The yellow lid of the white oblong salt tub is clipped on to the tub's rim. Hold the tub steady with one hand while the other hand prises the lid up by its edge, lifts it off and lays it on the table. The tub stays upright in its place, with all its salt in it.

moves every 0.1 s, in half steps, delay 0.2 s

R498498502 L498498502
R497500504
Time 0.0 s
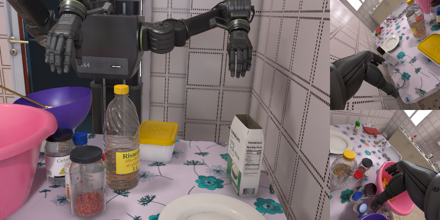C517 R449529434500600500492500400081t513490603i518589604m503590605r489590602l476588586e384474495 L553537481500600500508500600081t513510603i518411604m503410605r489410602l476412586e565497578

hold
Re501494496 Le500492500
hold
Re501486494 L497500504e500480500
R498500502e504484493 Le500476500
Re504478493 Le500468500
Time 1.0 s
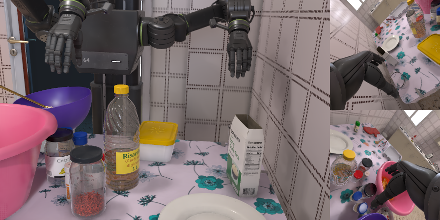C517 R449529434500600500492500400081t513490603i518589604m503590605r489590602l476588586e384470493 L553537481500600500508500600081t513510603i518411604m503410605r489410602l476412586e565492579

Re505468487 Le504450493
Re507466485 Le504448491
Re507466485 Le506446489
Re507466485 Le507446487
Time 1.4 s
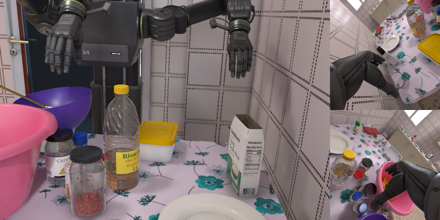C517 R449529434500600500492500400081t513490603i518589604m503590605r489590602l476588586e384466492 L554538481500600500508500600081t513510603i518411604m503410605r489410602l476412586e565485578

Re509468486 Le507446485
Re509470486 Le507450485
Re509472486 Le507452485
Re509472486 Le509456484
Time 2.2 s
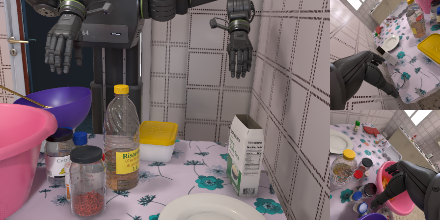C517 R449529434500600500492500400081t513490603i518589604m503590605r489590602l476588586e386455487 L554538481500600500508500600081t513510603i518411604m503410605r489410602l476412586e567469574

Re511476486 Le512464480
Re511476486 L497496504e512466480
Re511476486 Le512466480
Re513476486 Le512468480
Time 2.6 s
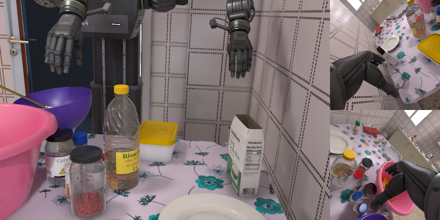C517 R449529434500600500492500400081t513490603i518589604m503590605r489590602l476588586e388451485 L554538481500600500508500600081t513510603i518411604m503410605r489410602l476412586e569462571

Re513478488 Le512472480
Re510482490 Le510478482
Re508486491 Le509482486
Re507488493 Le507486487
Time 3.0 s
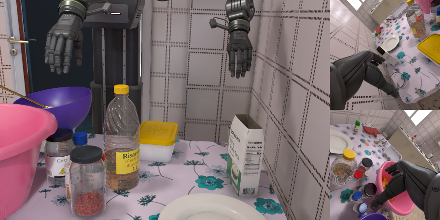C517 R449529434500600500492500400081t513490603i518589604m503590605r489590602l476588586e389447483 L553538481500600500508500600081t513510603i518411604m503410605r489410602l476412586e571457568

Re505490495 L497496504e506488491
R498496502 Le504490493
L498496502
hold
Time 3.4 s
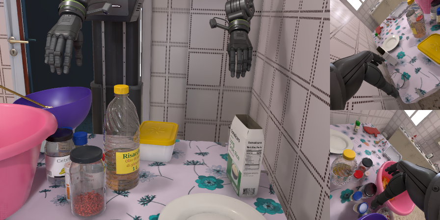C517 R449530434500600500492500400081t513490603i518589604m503590605r489590602l476588586e391445482 L554538481500600500508500600081t513510603i518411604m503410605r489410602l476412586e572454566

hold
hold
Rt506503501i500503499m500501500
Rt531522501i501508497m500508499r500503499
Rt549548489i503521488m500521494r499510496l498504498
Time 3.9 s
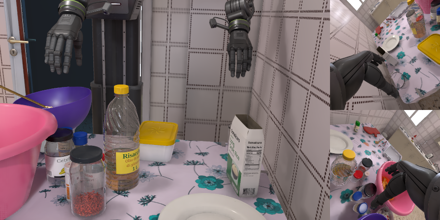C517 R449529434500600500492500400081t513490603i518589604m503590605r489590602l476588586e391444482 L554537481500600500508500600081t513510603i518411604m503410605r489410602l476412586e572453566

R499498504t544570472i504527481m500528489r497524487l495508494
Rt511576460i504523481m500526486r496526483l492513488
Rt489555468i502514486m500519486r497519486l492512488
Ri501504496m500508493r499507493l495506493
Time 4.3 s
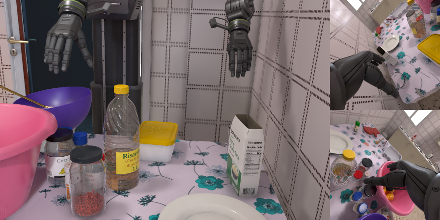C517 R449529434500600500492500400065t561530595i520607594m503609600r488601598l475590584e391444482 L554537481500600500508500600081t513510603i518411604m503410605r489410602l476412586e572453566

Rt491509495i500498501l497503497
Rt496503499i499484510m501490507r500496504l499500499
Rt500499501i498464510m501470512r501481511l501494503
Rt501498502i498457502m501455507r502463510l504476508
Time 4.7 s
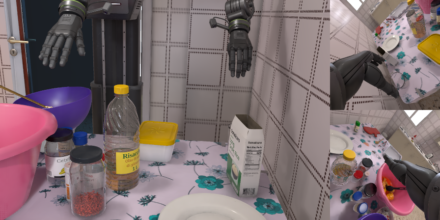C517 R449529435500600500492500400025t552584564i522618585m503626589r486618585l468599577e391444482 L554537481500600500508500600081t513510603i518411604m503410605r489410602l476412586e572453566

Rt503496503i498466495m500460500r503458502l505464503
Rt504497501m500473493r502468495l504469497
Rt502498500i500494497l502482495
Rt501499500r500493497
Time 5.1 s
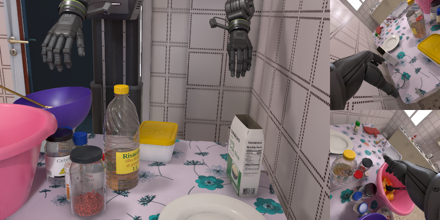C517 R449529435500600500492500400000t552583566i520573591m504583598r488583596l471577584e391444482 L554537481500600500508500600081t513510603i518411604m503410605r489410602l476412586e572453566

Rt500499501r500497498l501497498
hold
Li501500500r500509501l500502501
Lm501500500r500536496l502520506
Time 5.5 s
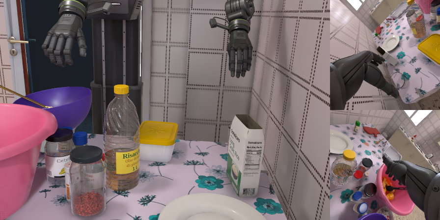C517 R449529435500600500492500400000t554581566i520568589m504571593r489567590l473559578e391444482 L554537481500600500508500600081t513510603i518411604m503410605r489410602l476412586e572453566

Li502500500m502500500r502554473l505545497
Lr502545457l506552474
Lr502522461l504534460
hold
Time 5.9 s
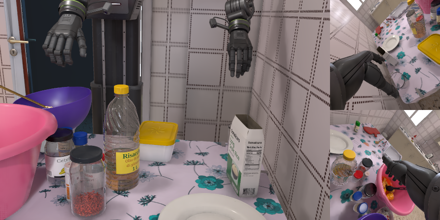C517 R449529435500600500492500400000t554580567i520568589m504571593r489566589l474558577e391444482 L554537481500600500508500600081t513510603i519411604m504410605r489445597l478433591e572453566

Ll500501487
Li500501500r500499496l500499495
R505504513498498498500 L491502502499512494500t500494501i500509501m500506500
R518512530499496496500e500524492 L481510502498532481500t500489501i500514501m500512500
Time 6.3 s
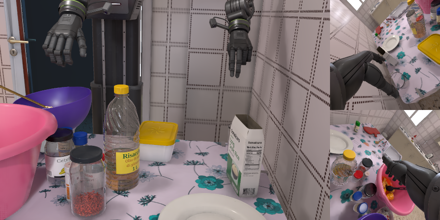C517 R449529435500600500492500400000t554580567i520568589m504571593r489566589l474558577e391444482 L554537481500600500508500600081t513511603i520411604m505410605r491467559l482467552e572453566

R531522547499496494500e494540489 L473516501495550473500t500489501i500514501m500512500
R538526555499494494500e495554487 L467520501495560466500t500488500i500512500m500512500
R540528555498494491500e494556489 L465522501495564464500t500488500i500511500m500512500
R542528555498494491500e498562489 L463524503493564464500t500487500i500511500m500512500
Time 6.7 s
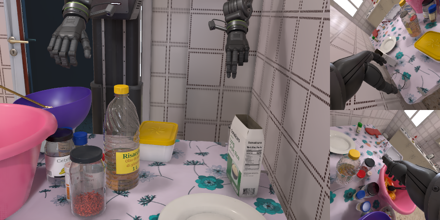C517 R451531438501600500494500400000t554580567i520568589m504571593r489566589l474558577e390446481 L552539481507600499521500598066t513501604i520424605m505421605r491466556l482467550e573453564

R542528555498494491500e506558491 L460524504492566468500t500487500i500512500m500512500
R540526553500494492500 L460526506490566469500t500489500i500512500m500512500
R541526549500492492500 L458526508488568471500t500490500i500513500m500512500
R539528547500492492500 L456528507487566473500t500490500i500506500m500512500
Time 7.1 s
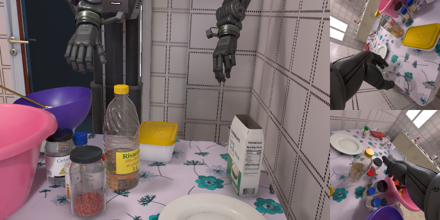C517 R458536446505600499497499400000t554580567i520567589m504571593r489566589l474558577e390456479 L547542481525596490554495584039t513487605i520438606m505435605r491466556l482467550e574454559

R540528543500492492500 L453528509485566474500t500490500i500506500m500506500
R539528541500494492500 L451530510482566476500t500496500m500506500
R539528537500494490500e523538499 L449530512480568478500t500496500
R540526535500494490500 L448532514478568477500t500496499i500504499m500503499r500500499
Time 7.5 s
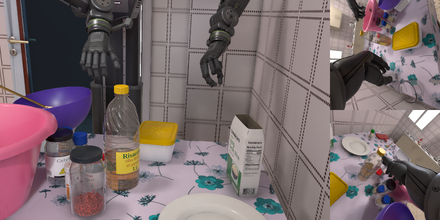C517 R465540454510600499501499400000t554580567i520567589m504571593r489566589l474558577e393461479 L541547481533590472580489560014t513475605i520449606m505448606r491466556l482467550e574456554

R539526530500494490500e505566503 L446532515474566478500t501487496i499507497m500506497r500500498l501500498
R538526524500492490500e501574504 L443532517471564482500t500497499i500501499m500501499r500500499l501500500
R537526520500492490500e498582508 L443532519467562483500t500501501i500498501m500499501r500500501
R536526515500494490500e500576510 L443534521465562483500r500500501
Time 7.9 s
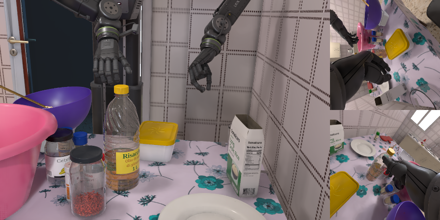C517 R472545459515599500504499400000t554580567i520567589m504571593r489566589l474558577e396467478 L533552482530582450594483528003t513469604i520454605m505453604r491466555l482467550e575460551

R530524512500494492500e504566511 L447530522464556485500i500498501
R525520507500496492500e502556511 L455526521470544486500e498540500
R522516504499496494500e502544511 L461522519474534489500e501522476
R518514504499496494500e502538511 L466520518475530491500e503508456
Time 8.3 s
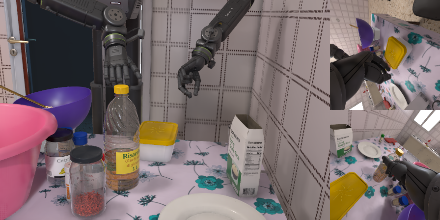C517 R478549462520598501508499400000t554580567i520567589m504571593r489566589l474558577e396479480 L524557483516567428597476499005t513470605i520452606m505452605r492466556l482467550e575468552

R520514500499496494500e506540511 L460520518470532488500
R525518499502494492500e503550515 L452524523458536483500
R529522498502494490500e504558519 L445526530449538477500
R532524494502494488500e505562524 L444530534444534472500
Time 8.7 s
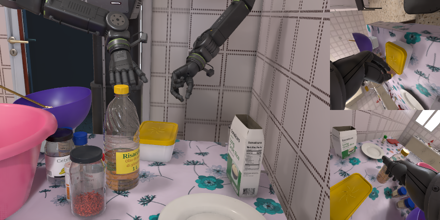C517 R482552462523597501510499401000t554580567i520567589m504571593r489566589l474558577e397486481 L518560486507555417594468486006t513470605i520452606m505452605r492466556l482467550e575471547

R532524492500494488500e509560526 L448530536446528466500e471568404
R533524490500494488500e513558527 L453534539447522459500e466584428
R531524488500494490500e515556528 L463534541451516451500e466592456
R531524486500494490500e516554530 L471534543454510444500e466594477
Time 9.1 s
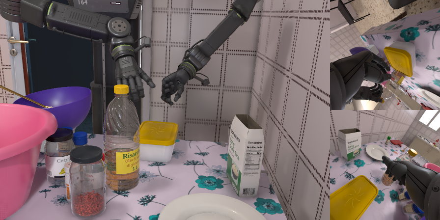C517 R487555461528596504514500401000t554580567i520567589m504571593r489566589l474558577e398495485 L510564489495529405584450480006t513470605i520452606m505452605r492466556l482467550e572477529

R528530485502494490500e518554532 L479532545461506439500e468588496
R523536486502494490500e518552534 L485532544468504434500e469582510
R517548489e520548533 L489532545478504430500e473572521
R507560493 L493530545484504427500e478566530
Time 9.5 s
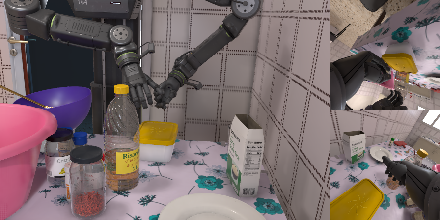C517 R493559459532594506517500401000t554580567i520567589m504571593r489566589l474558577e400504489 L504569495493505400565424491006t513470605i520452606m505452605r492466556l482467550e567491524

R503570496 L497528546490504429500e480558537
R498576498 L501528545494506431500e480552539
R498562500 L500532539496504442500e482546539
R498538500 L500540529495504454500e478546536
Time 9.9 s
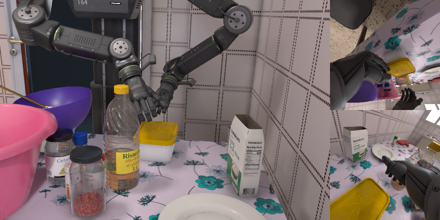C517 R495568457535593507519500402000t554580567i520567589m504571593r489566589l474558577e403511494 L503574502491497400531405500006t513470605i520452606m505452605r492466556l482467550e563503528

L499550516494502470500e477544534
L498556508493500484500e475542532
R498500502 L498548502e479532524
L498530502496500499500
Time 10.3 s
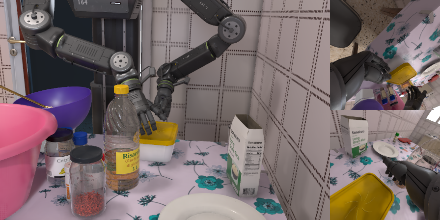C517 R495576456535593507519500402000t554580567i520567589m504571593r489566589l474558577e405514497 L503580507488498401503400502006t513470605i520452606m505452605r492466556l482467550e560510534

hold
hold
hold
hold
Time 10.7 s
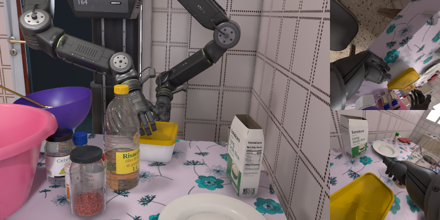C517 R495577456535593507519500402000t554580567i520567589m504571593r489566589l474558577e405514497 L503586507488495401501400505006t513470605i520452606m505452605r492466556l482467550e557514537

hold
hold
R497498504
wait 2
R497500504 L498500502
R498518500 L498504491
R499538496e520500504 L496508481e498504502
R501552496e530498504 L496512471e498504502
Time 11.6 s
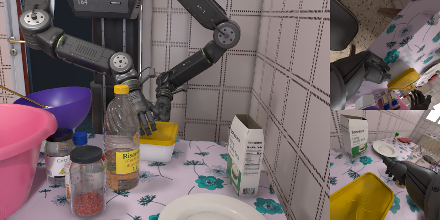C517 R495577457535593507519500402000t554580567i520567589m504571593r489566589l474558577e405514497 L503586507487495401501400505006t513470605i520452606m505452605r492466556l482467550e557514537

R500556498e532496504 L496514469e497506504
R498556500e533498507 L497514467
R498552502e535498509 L496512469500500498500
R498538508e527494506 L494510468
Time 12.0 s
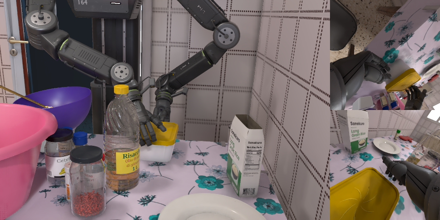C517 R496585456535593507519500402000t554580567i520567589m504571593r489566589l474558577e409514497 L503588502488495401501400505006t513470605i520452606m505452605r492466556l482467550e556515537

R500520512e516492499 L494506468
R501506516e509490494 L494502470
R501500516e504488493 L495500474
R500498518e504486491 L495498476
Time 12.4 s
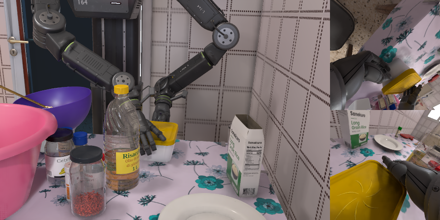C517 R496591457535593507519500402000t554580567i520567589m504571593r489566589l474558577e413513498 L502590497488495401500400505006t513470605i520452606m505452605r492466556l482467550e555516535

R500498520e504486491 L494498478
R501500525e506484491 L494498478
R501500525e506484491 L496498479
R501500523i500496499e506488493 L496498481
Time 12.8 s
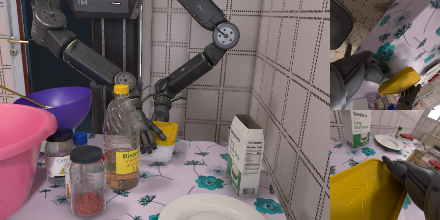C517 R496591459535593506519500402000t554580567i520570589m504571593r489566589l474558577e413512497 L502590493488495401500400505006t513470605i520452606m505452605r492466556l482467550e555516534

Ri500492499e505494497 L497498483
Ri500489498l500498499
R507500516500498498500i500488498r500499500l500497499 Lt498500500
Ri500486498m500498500
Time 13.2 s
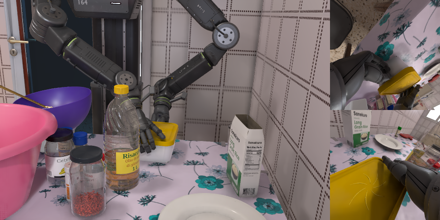C517 R495591460535594506518500402000t554580567i519576589m504572593r489567589l473560577e414509495 L502590492488495401500400505006t514470605i520452606m505452605r492466556l482467550e555516533

Ri501485497r500498500l500497499
Ri501484497m500497500l500496499 Lt497500500m500499500
Ri501483496 L497496485t497506500i500495500m500494500
R507500518i501482496 L497494487t497512500i500491500m500488500
Ri501481495m501498500r501499499l501497499 Lt497513500i500491500m500490500
Ri501480495 L497494487t497514500i501491500m500490500
Ri500480494 Lt497513500i501490501m500489501
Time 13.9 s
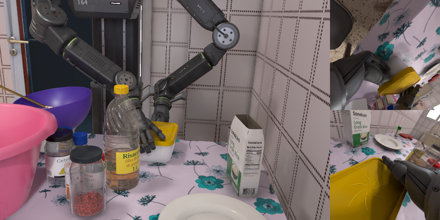C517 R495591460535593506518500402000t554580567i519574589m504570593r489565589l473558576e414509495 L502590492488495401500400505009t513471604i519450605m505449605r492466556l482467550e555516533

Ri500480494r500501500 Lt498512501i501488502m500488502
Ri500479493m500501500 Lt498511502i502487503m500487503
Rl500499500 Lt499510502i502486503m500486503
R507500516i500478492 L498500491498500500500t500501501i501493502m500494502
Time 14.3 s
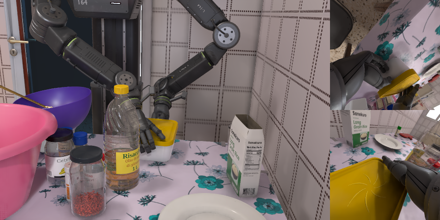C517 R495591460535593506517500402000t554580567i519572589m505569593r490565588l473557576e414509495 L502589492488496401500400504018t512478602i519449603m505448603r492466556l482467550e555515533

R507498507 L498500498t502491499i500500501m500500501r500500498l500500498
R506498501i500478491e503508507 L499500504t502483497i499505500m500504499
R503498496i500479491l500501500e500510508 L501500506t503481495i499506499m500505498r500500497
R501498494e498512510 L500498508t502489498m500502499l500500498
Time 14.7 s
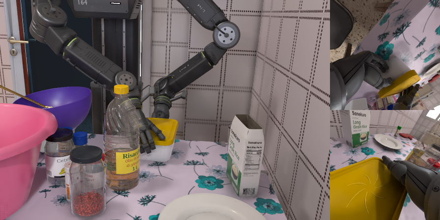C517 R495591460535593506517500402000t554580567i519570589m505570593r489566588l473556576e414509495 L502589493488496401500400504021t512479603i519445604m505447603r492466555l482467550e555515534

R499500494i499489495l500502500e500510508 L500494510t500500501i501499501m500498501r500500498
R498500491i500494498e502510509 L499492514t499516505i502488504m501488504r500500502l500500501
R498500491i500498500e502510509 L500490518i502487504m501487505r500500502l500500502
R498498491i500501499e501508506 L500492518i501490502m500488503r500499503
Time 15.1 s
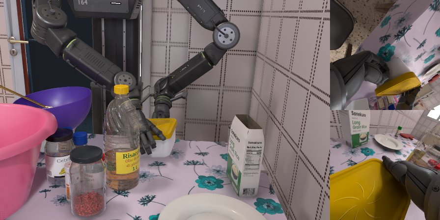C517 R496591458535593507518500402000t554580567i520554582m505570593r489566588l473557576e414510496 L502590495488495401500400505000t514463600i518452602m505451602r492466552l482467547e555516534

Ri500505503 Li500498500m500494502r500500502l500500501
Ri500512505 Li500502499m500501499r500500501l500500501
Ri500513506 L499498504m500504499
Ri500511504 Lm500504499
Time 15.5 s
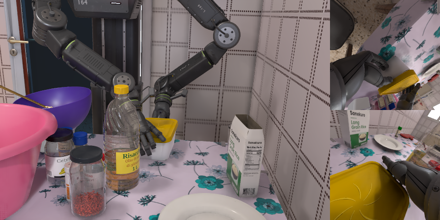C517 R495591456535593507519500402000t554580567i519553582m505570593r489566588l473558576e414512497 L502588497488495401500400505028t513478604i520439606m505437606r492466555l482467549e556515535

hold
R497498504 L499496504i500499500
R494494511500504500500e497492493 L499490506504502499500t500495499i499502500m500502499
R489490516500508500500e491484486 L500484508509506498500t500499500i500501500m500502500
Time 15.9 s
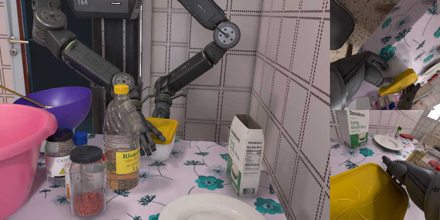C517 R495591456535593507519500402000t554580567i520567588m505570593r489566588l473558576e414512497 L502588497488495401500400505025t513479604i520442605m505441605r492466556l482467550e556515535

R486482518500510500500 L500480510513508498500t500496499i500502500m500502499
R487478516500508500500 L500478510513508498500t500490498i499505499m500505499r500500498l501500499
R493478513 L501480506511506498500t500501500i500501500m500500501r499500500l501501501
R498482512 L498484502m500499501r500500501
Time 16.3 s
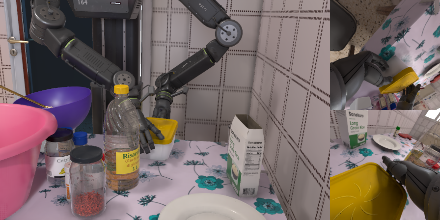C517 R494590458536593505516500401000t554580567i520568588m505570593r489566588l473558576e413510496 L502587498485499401500400501022t513477604i520443605m505443605r492466556l482467550e558513535

R500488512 L498490498504502499500r500500501
R500492512 L497492495
R500496510 L497494493
L497494493
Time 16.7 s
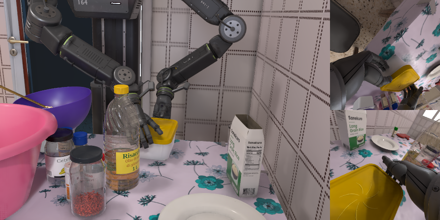C517 R494587459536593505514500401000t554580567i520568588m505570593r489566588l473558576e410509494 L502584499483504402499400496020t513477604i520444605m505444605r492466556l482468550e560509535

L497492493502500500500
L497490495
L496482497502500498500
L498476500
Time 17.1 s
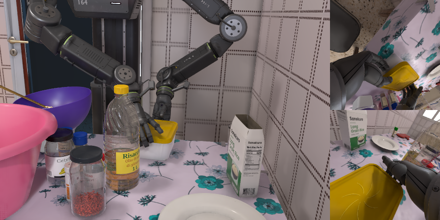C517 R494587460536593505514500401000t554580567i520568588m505570593r489566588l473558576e410509494 L502584497483505402499400495022t513478604i520444605m505443605r492466556l482468550e561509534

L498472500502500498500
Ri499499499 L498470500
L498470498506500499500
Ri500499500 L498472498508500500500
